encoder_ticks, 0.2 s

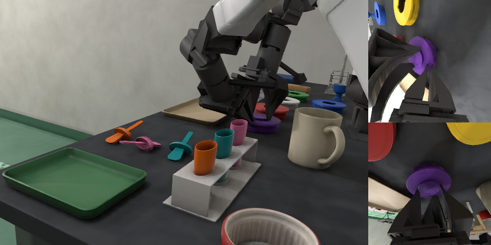R joints 29 -1 124 41 80 -31, 305 -156 39, 15 28 -95, -88 48 0, 49. L joints 42 40 83 34 51 36, 322 -107 31, -20 -66 -72, 16 70 -69, 9. Camera 211 605 227, 34 -89 -29, -92 -38 7
2379,2036,3459,2517,2960,1695,49,2526,2507,2995,2438,2630,2454,9

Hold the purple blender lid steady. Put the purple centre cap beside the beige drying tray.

2379,2036,3445,2534,2960,1695,45,2526,2507,2995,2438,2629,2454,6
